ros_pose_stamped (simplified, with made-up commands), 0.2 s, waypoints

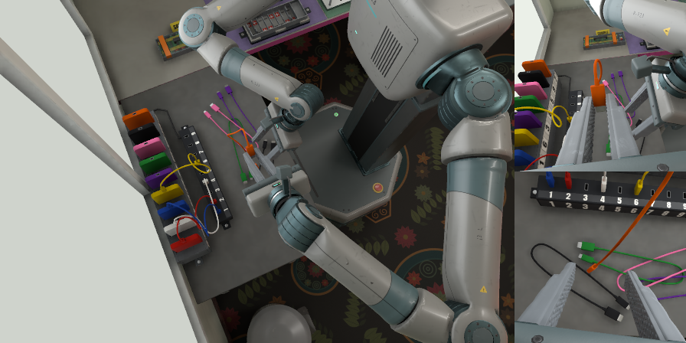R 431 30 130, 42 -4 -91, -9 -100 0, 64. L 490 107 346, 2 -81 -58, -100 -2 0, 16. Base. Camera 609 388 1226, -12 -27 -96, -91 42 0
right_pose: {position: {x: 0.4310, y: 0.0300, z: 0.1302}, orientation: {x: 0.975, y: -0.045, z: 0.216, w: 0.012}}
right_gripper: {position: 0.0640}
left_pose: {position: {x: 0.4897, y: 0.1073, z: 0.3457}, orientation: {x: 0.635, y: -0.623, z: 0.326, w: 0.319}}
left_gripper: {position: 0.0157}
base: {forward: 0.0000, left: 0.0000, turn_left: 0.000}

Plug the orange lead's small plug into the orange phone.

right_pose: {position: {x: 0.4308, y: 0.0301, z: 0.1303}, orientation: {x: 0.975, y: -0.045, z: 0.216, w: 0.012}}
left_pose: {position: {x: 0.4903, y: 0.1057, z: 0.4022}, orientation: {x: 0.633, y: -0.622, z: 0.331, w: 0.322}}
left_gripper: {position: 0.0000}
base: {forward: -0.0004, left: 0.0006, turn_left: 0.000}
